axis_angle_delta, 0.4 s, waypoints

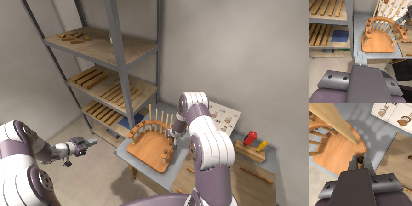R 513 -248 981, 42 -6 -91, -14 -99 0, 21. L 511 224 1074, 50 -65 -57, -81 -59 -3, 0. Base. Camera 24 -17 1778, 71 -16 -69, -22 -98 0

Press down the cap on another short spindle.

right position: 0.0 0.0 0.5; rotation: 0.38 -0.93 -0.01 0.1; gripper: 0.0
left position: 0.0 0.0 0.0; rotation: -0.58 0.82 -0.01 0.1; gripper: 0.0
base: 0.0 0.0 0.0
